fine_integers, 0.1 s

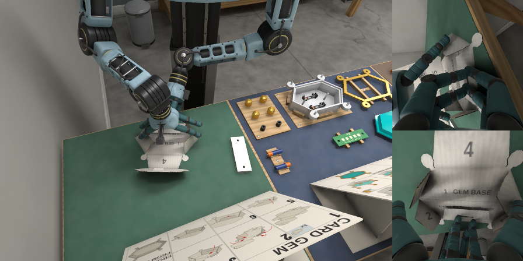R 359 -58 26, -14 11 -98, 2 -99 -12, 112, tips 19 -92 115, 19 93 114, -19 95 113, -19 -95 113. L 323 -77 29, 81 -22 -55, -53 15 -84, 0, tips 19 19 130, 19 9 116, -19 9 116, -19 17 130. Base. Camera 778 33 654, -57 -1 -82, -5 100 2
35911,-5822,2606,-30175,-402,2183,11170,1857,-9195,11476,1857,9316,11379,-1857,9457,11291,-1857,-9473,11275,32268,-7741,2931,-14214,18674,-10125,0,1852,1905,13041,1857,948,11607,-1857,861,11633,-1857,1672,13025,0,0,0

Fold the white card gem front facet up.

35993,-5945,1596,-31290,-534,2158,11170,1857,-9427,11246,1857,9438,11255,-1857,9475,11284,-1857,-9468,11322,32307,-7726,2720,-14234,18680,-10128,0,1854,2125,13143,1857,984,11574,-1857,986,11539,-1857,1911,13114,-7,-4,0
